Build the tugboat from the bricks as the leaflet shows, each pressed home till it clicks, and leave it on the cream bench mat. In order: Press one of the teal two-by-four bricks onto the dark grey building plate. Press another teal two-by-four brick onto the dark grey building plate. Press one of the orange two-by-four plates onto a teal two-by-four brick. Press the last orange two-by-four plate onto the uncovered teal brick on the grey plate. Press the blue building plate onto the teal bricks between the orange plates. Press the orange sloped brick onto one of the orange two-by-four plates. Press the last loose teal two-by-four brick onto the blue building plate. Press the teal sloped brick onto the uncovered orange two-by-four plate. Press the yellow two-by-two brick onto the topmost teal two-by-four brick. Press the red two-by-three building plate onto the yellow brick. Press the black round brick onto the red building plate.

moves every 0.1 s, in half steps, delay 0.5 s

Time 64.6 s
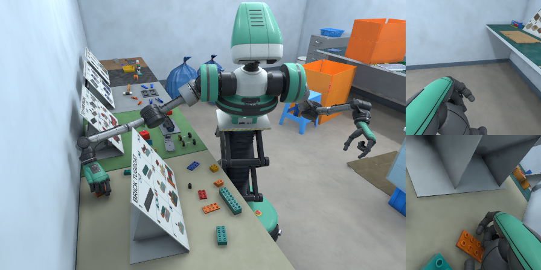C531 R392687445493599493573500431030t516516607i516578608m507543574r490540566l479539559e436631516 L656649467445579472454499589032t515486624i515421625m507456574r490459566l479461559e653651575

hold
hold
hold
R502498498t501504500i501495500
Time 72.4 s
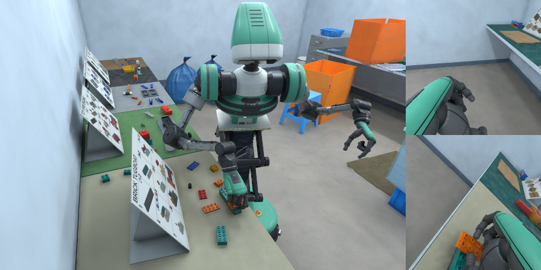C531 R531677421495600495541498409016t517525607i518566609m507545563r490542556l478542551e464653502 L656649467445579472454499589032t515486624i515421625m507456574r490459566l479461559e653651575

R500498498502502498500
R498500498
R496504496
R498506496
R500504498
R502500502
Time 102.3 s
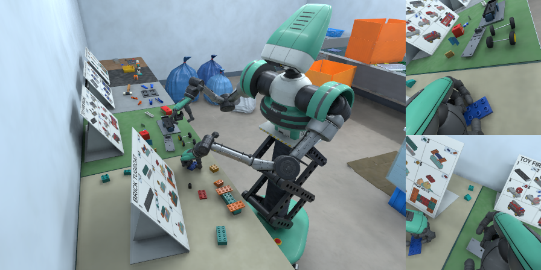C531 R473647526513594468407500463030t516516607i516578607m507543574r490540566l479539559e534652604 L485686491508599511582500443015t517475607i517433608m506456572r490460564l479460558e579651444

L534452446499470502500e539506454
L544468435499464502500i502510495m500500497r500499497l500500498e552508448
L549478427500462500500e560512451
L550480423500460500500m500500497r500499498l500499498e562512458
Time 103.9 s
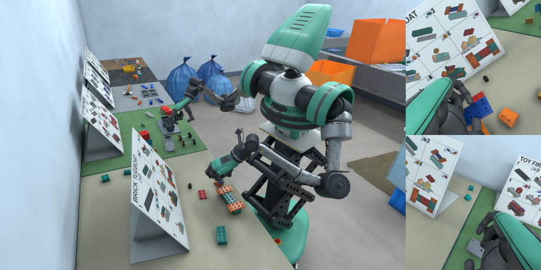C531 R473647526513594467407500463030t516516607i516578607m507543574r490540566l479539559e534652604 L518667440495599513597501525016t517475607i517434608m506455563r490458556l478458551e618653420

L502522497
hold
hold
hold
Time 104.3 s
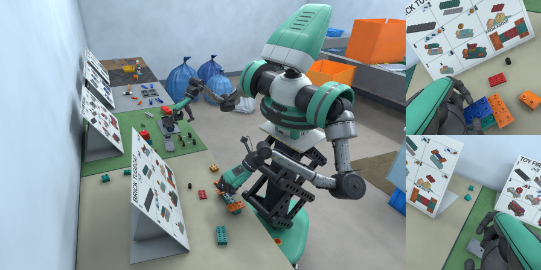C531 R473647526513594467407500463030t516516607i516578607m507543574r490540566l479539559e534652604 L524672432494599513592500540016t517475607i517434608m506455563r490458556l478458551e628653419

L501506503504504501500
L501512503509508501500
L502512501
L501508498
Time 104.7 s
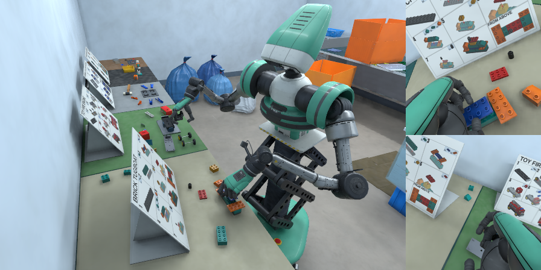C531 R473647526513594468407500463030t516516607i516578607m507543574r490540566l479539559e534652604 L524675431495599512591500540016t517475607i517434608m506455563r490458556l478458551e629653420

L500504500502502501500
L502502501
hold
hold
hold
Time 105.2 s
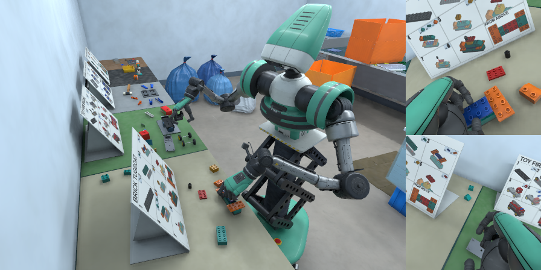C531 R473647526513594468407500463030t516516607i516578607m507543574r490540566l479539559e534652604 L524677432495598517593499537016t517475607i517434608m506455563r490458556l478458551e631653420

L500500500503500499500
L498500499508498503500
L499500497511498505500
L501504498511498505500
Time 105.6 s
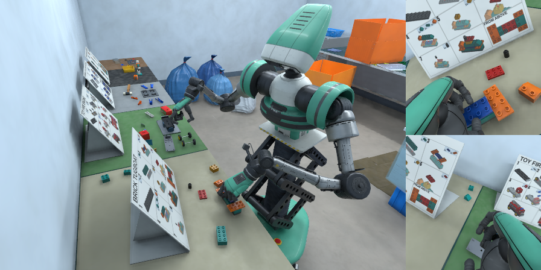C531 R473647526513594468407500463030t516516607i516578608m507543574r490540566l479539559e534652604 L525677432494598517593499536016t517475607i517434608m506455563r490458556l478458551e631653420

L502504497508500503500
L502504497
L501500496498500499500
L498502499492500497500
L498502503489500495500
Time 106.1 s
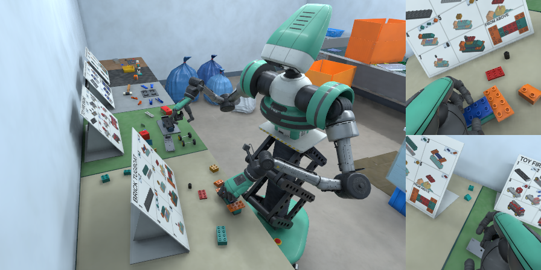C531 R473647526513594468407500463030t516516607i516578608m507543574r490540566l479539559e534652604 L524677432492597523593499537016t517475607i517434608m506455563r490458556l478458551e633653420

L498504503487500494500
L497504501489500495500
L497504501
L497504501t499491495i502510496r500499499
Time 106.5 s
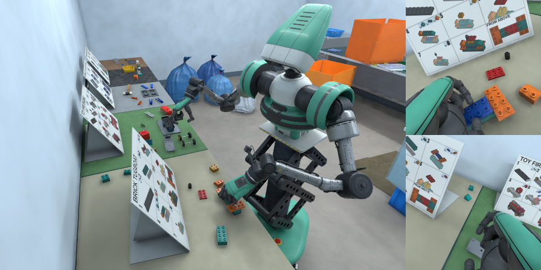C531 R473647526513594468407500463030t516516607i516578607m507543574r490540566l479539559e534652604 L524678431492597524593498537016t517475607i517434608m506455563r490458556l478458551e633653420

L500508500
L502512501
L502516501
L502520501
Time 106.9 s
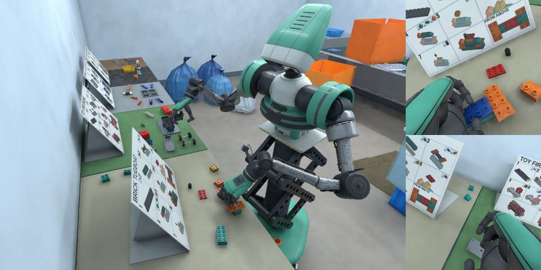C531 R473647526513594468407500463030t516516607i516578608m507543574r490540566l479539559e534652604 L524679431496599516593498537016t517475607i517434608m506455563r490458556l478458551e631653420

L502524501
L502528501
L500530500499500497500
L500528500t500492498
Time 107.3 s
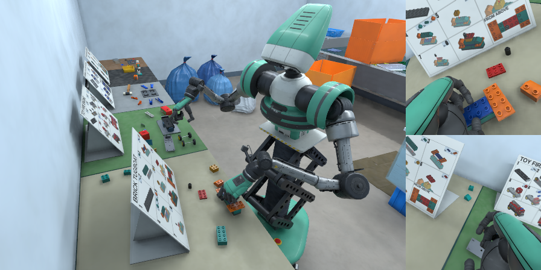C531 R473647526513594467407500463030t516516607i516578607m507543574r490540566l479539559e534652604 L524679431495599516593499537016t517475606i518433608m506455563r490457556l478458551e631654420

L500526500
hold
hold
L502506501
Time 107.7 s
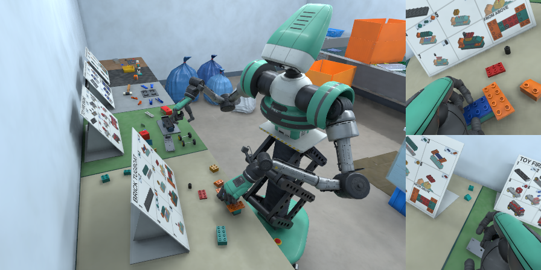C531 R473647526513594467407500463030t516516607i516578607m507543574r490540566l479539559e534652604 L524681431494599516593499537016t517475606i518433607m506455563r490457556l478458551e631654421

L502498501
hold
hold
L502500501
hold
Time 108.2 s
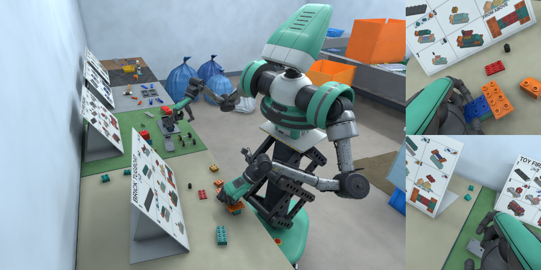C531 R473647526513594467407500463030t516516607i516578608m507543574r490540566l479539559e534652604 L524682431495599515593499537016t517475607i518433608m506455563r490457556l478458551e631654421

hold
Rt501498504i499503506
Rt502491512i498511514
Rt501482515i499521515
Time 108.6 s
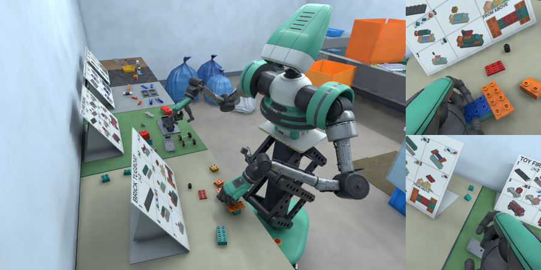C531 R473647526513594468407500463030t516516607i516578607m507543574r490540566l479539559e534652604 L524682431496599515593498537016t517475607i518433608m506455563r490457556l478458551e631654421

Rt496478511i500522508
Rt499483504
Rt500490500i501505500
Rt501495499
hold
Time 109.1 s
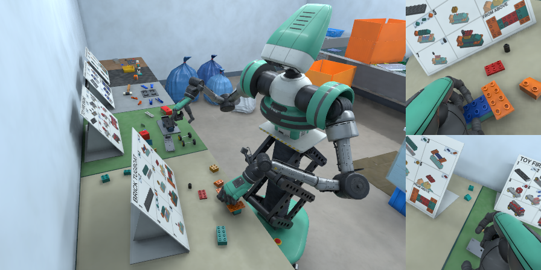C531 R473647526513594468407500463046t517507619i514592622m507543574r490540566l479539559e534652604 L524682431496599515593498537016t517475607i518433608m506455563r490457556l478458551e631654421

Rt499499500
hold
R501500498t500507502i500498501 Lt500493497i501509496
R510504485498498499500t500512502i500493502 Lt500497499i500504499
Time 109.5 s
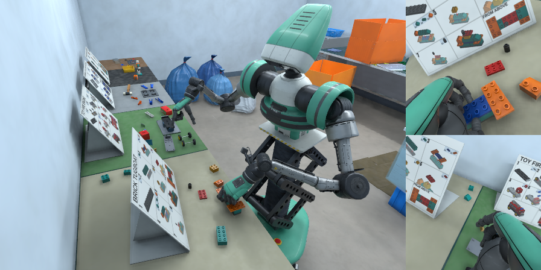C531 R473647526513594468407500463071t516489623i515606623m507543574r490540566l479539559e534652604 L524682431496599515593498537016t517475607i518433608m506455563r490457556l478458551e631654421

R521508468497496498500t500511501i500489502 L500502500t500501500i500499500
R536512450494494498500t500511500i500488501
R545514436491492496500t500510500i500489500 L501500498t500502500i500498500
R554518423489490495500t500511500i500490500 Lt500503500i500498500
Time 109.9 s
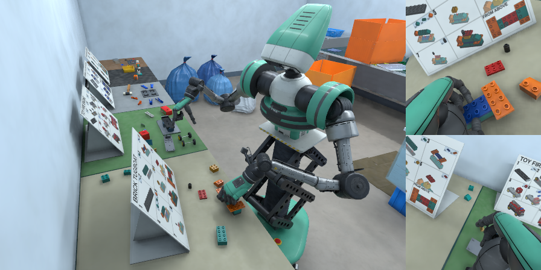C531 R473647526513594468407500463070t515489623i515605624m507543574r490540566l479539559e534652604 L524682431496599515593498537016t517475607i518433608m506455563r490457556l478458551e631654421

R557522415489490495500t500505500i500490500 L500496500t499505501i499495500m500500501r500500501
R560526410489490495500t500503500i500497500 L500480500t499508501i499490499m500501505r500501502l500501501
R561528413489490495500t500503500i500497500 L500458500t499505500i499492499m500500506r500502506l501502505
R561530413489490495500i500497500 L515442488505496503500i499496499m500500506r500501504l500501504
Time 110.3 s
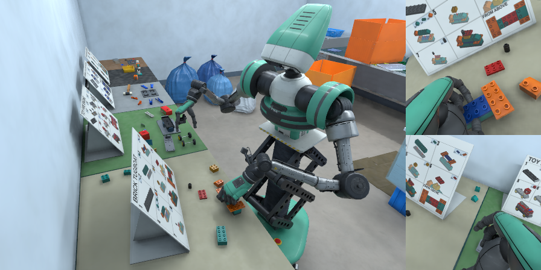C531 R479649516516592464409500459047t515504625i515590626m507543574r490540566l479539559e534654601 L524682431496599515593498537018t517476607i518431609m506455563r490457556l478458551e631654421

R560534415488488492500 L535438473511488505500m500500506l500501503
R561536413488488492500 L552432458517482507500m500501505r500502503l501502503
R561534413490490493500t500507499i500493499m500500499r500501498l500500499 L561428452519480508500r500502504l501501503
R559534417490490493500t500501500i500500499m499500500r500501500l500499500 L565424450519480511500
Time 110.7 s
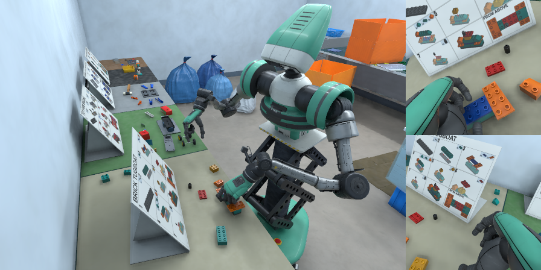C531 R493655496523588459413500452036t515511625i515582626m507543574r490540566l479539559e534658595 L524676431495599516593498537030t516484608i517422608m506456568r490459560l479460554e630653420

R555534422490490493500i500502500 L565424450519480511500r500500502l500500501
R549534431491492496500m500500501r500500501l500500501 L566424448519480511500r500499501l500500501
R538534444492494497500t500499500 L569428448520478513500r500499501l500500501
R526532462495496497500 L573434445519476515500
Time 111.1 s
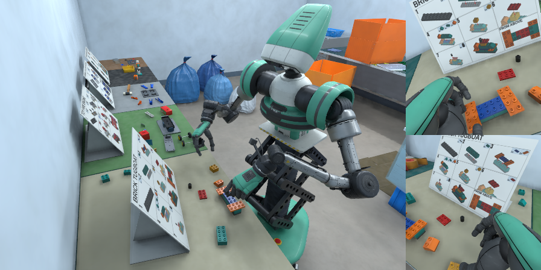C531 R504661480530584455416500445032t515514625i515578626m507543574r490540566l479539559e537663585 L533664424489596524588498547029t516484607i516422607m506457574r490461563l479462557e640648417

R516528477 L577444443519476515500
R509520490498500499500 L579472440514476514500
L580504438512474515500
L579534440507474512500
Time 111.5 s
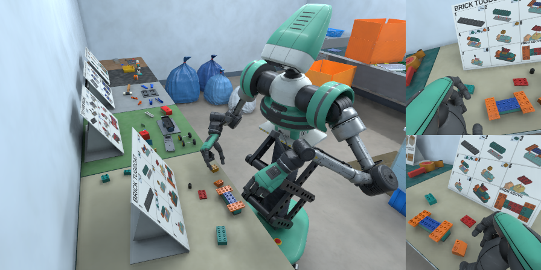C531 R515668464536580452420500440033t515514625i515580626m506543574r490540566l479539560e541667577 L548647412474590535579499562029t516484607i516422607m506457574r490460565l478461559e653644419

L577546446503476509500
L571538456502480504500
L563518463503482502500
L551504474503486499500
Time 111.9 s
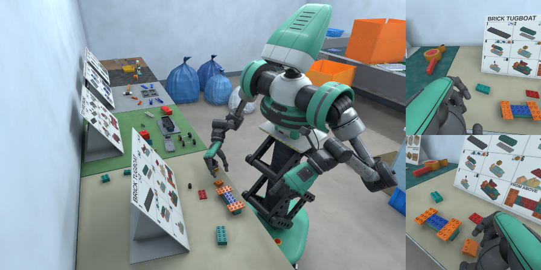C531 R517672462537579451420500439033t515514625i515580626m506543574r490540566l479539560e543668576 L562642402460583538569500573029t516484607i516422607m506457574r490460566l478461559e661651432

L539500481503490499500
L522498488
hold
hold
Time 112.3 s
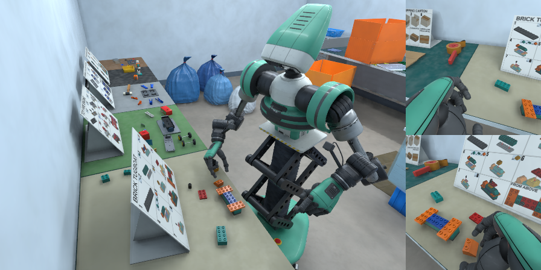C531 R517672462537579451420500440033t515514625i515580626m506543574r490540566l479539560e543668576 L577648391450580533556501583029t516484607i516422607m506457574r490460566l478461559e665656446

hold
R493508488500496500500
R487520477500492500500
R486530474500492500500
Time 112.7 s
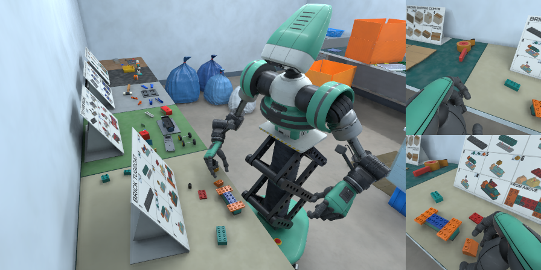C531 R517672462537579451420500440033t515514625i515580626m506543574r490540566l479539560e543668576 L581648389449580532553500585029t516484607i516422607m506457574r490460566l478461559e666657448

R491536482
R497532491500498500500
R499524497
R500512500
hold
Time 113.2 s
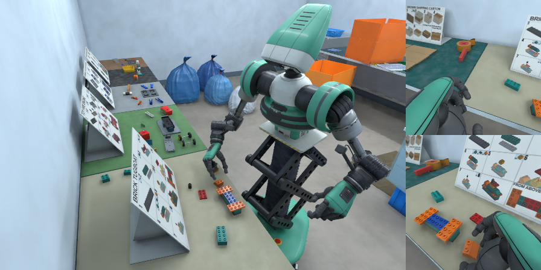C531 R515674459539579453423500437033t515514625i515580626m506543574r490540566l479539560e541668573 L581648389449580532553500585029t516484607i516422607m506457574r490460566l478461559e666657448

hold
hold
Rt500505500i500495500
hold
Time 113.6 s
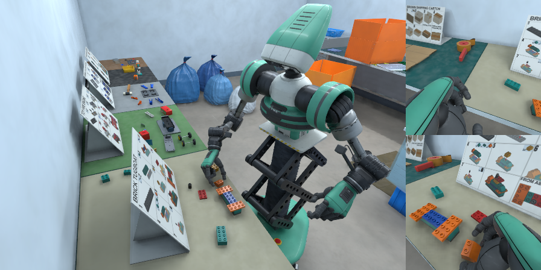C531 R515680457540579453424500435033t515514625i515580626m506543574r490540566l479539560e542668573 L581648389449580532553500585029t516484607i516422607m506457574r490460566l478461559e666657448

Rt500505500i500495500
Rt500505500i500494500
Rt500504500i500494500
Rt500504500i500494500
Rt500505500i500494500
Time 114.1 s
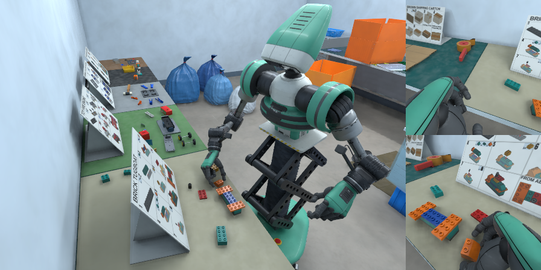C531 R515680457540579453424500436028t515517625i515576626m506543574r490540566l479539560e542668573 L581648389449580532553500585029t516484607i516422607m506457574r490460566l478461559e666657448

Rt500505500i500494500
Rt500502500i500496500
Rt500507498i501492498m500500499r500500499l500500499
Rt501514496i502486495m500500497r500500497l501500497
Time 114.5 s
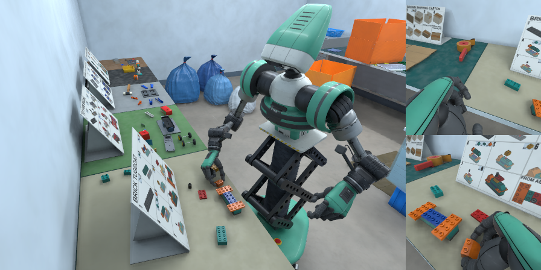C531 R515680457540579453424500436019t515522625i515570626m506543574r490540566l479539560e542668573 L581648389449580532553500585029t516484607i516422607m506457574r490460566l478461559e666657448

Rt502520494i503481493
Rm500500497r500500497l501501497
Rm500500497r500500497l501500497
Rt501519495m500500497r500500497l500500498
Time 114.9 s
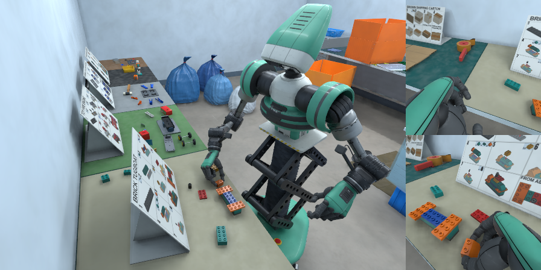C531 R514680457540579453424500436016t515524625i515567626m506543574r490540566l479539560e542668573 L581648389449580532553500585029t516484607i516422607m506457574r490460566l478461559e666657448

Rm500500497r500500497l500500498
hold
R500488500t503528491i504474490m500500497r500501497l500501498
R500466500t504532488i505470487m500500497l500501498
R497440498502500497500t504532488m500500497
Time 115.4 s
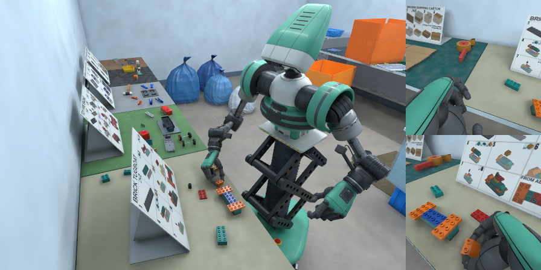C531 R515680457540579453424500436015t515525624i516566625m507543570r490540561l479539555e542668573 L581648389449580532553500585029t516484607i516422607m506457574r490460566l478461559e666657448

R491422492506498492500i504469487m500501498r499501498l500501499
R491412477511500488500m500501498l500501499 L500500500
R497410462518506483500
R519422443521514487500e445466395
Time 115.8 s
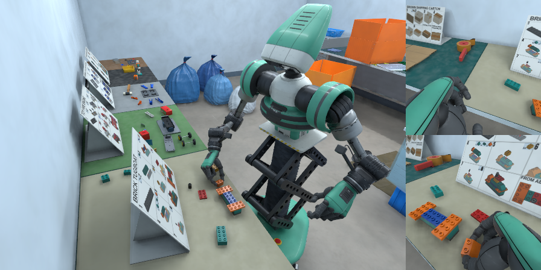C531 R514677457540579453423500436014t515526624i517566625m507543566r491541558l479540553e541668572 L581648389449580532553500585029t516484607i516422607m506457574r490460566l478461559e666657448

R549440431518524498500m500501500r500501499e445456410
R560474429509530508500e455458438
R550508433497530515500e470470465
R531538444487524515500e482486495
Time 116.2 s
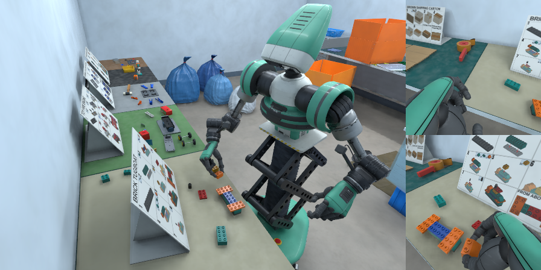C531 R514663455544579457424508436014t515526624i515566625m507544563r490542556l478541551e532665560 L581648390449580532553500585029t516484607i516422607m506457574r490460566l478461559e666657448

R514552458481514514500e497504515
R502554475482508509500e510514524
R501548488487504505500
R501532496
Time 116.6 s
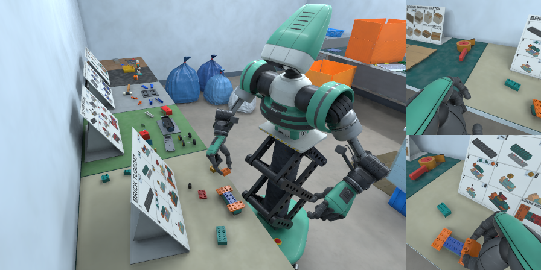C531 R522654441537583458414514451014t516526624i515566625m507545563r490542556l478542551e523657546 L581648389449580532553500585029t516484607i516422607m506457574r490460566l478461559e666656448

hold
R500504500
hold
hold
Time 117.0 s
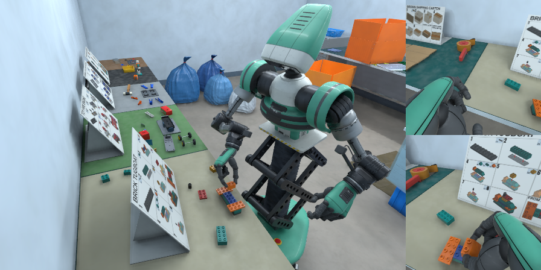C531 R525664432525579445409501460014t516526624i515566625m507545563r490543556l478542551e524659549 L581648389449580532553500585029t516484607i516422607m506457574r490460566l478461559e666656448

R506502484
R511506469499500502500
R516510458
R517512456499498502500
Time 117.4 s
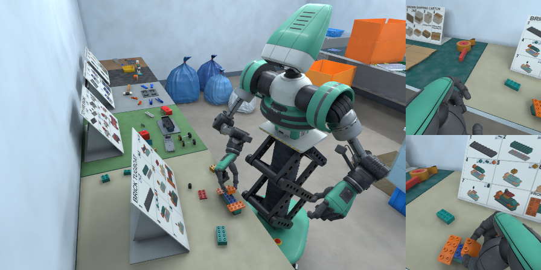C531 R525666432525579444409500460014t516526624i515566625m507545563r490543556l478542551e525660549 L581648389449580532553500585029t516484607i516422607m506457574r490460566l478461559e666656448

R518510459
R513508466t502531488r500501500
R510508478
R506510487
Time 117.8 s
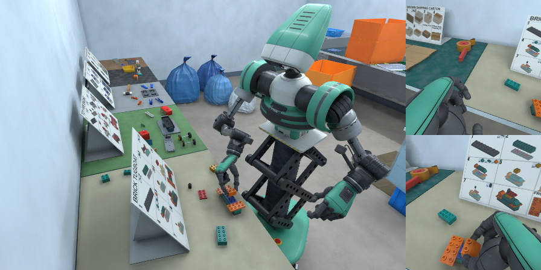C531 R526667428525579444408500460014t516526624i515566625m507545563r490543556l478542551e526660545 L581648389449580532553500585029t516484607i516422607m506457574r490460566l478461559e666656448

hold
hold
hold
R500500500
